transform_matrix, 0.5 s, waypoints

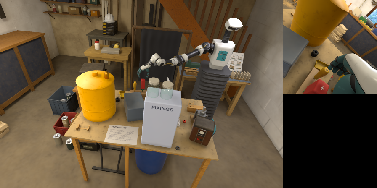R 447 -776 272, 4 -5 -100, 34 -94 6, 66, tips 15 7 124, 21 87 125, 4 88 125, -12 88 122, -27 90 109. Base. Camera 1838 -522 1038, -80 -15 -57, -22 97 5
matrix: 0.940 0.338 0.042 0.447 0.339 -0.939 -0.046 -0.776 0.024 0.058 -0.998 0.272; gripper: 0.066; thumb: 0.015 0.007 0.124; index: 0.021 0.087 0.125; middle: 0.004 0.088 0.125; ring: -0.012 0.088 0.122; little: -0.027 0.090 0.109
base: 0.000 0.000 0.000

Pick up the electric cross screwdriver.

matrix: 0.966 0.257 0.000 0.441 0.257 -0.966 0.003 -0.775 0.001 -0.003 -1.000 0.258; thumb: 0.015 0.006 0.124; index: 0.021 0.088 0.125; middle: 0.004 0.087 0.125
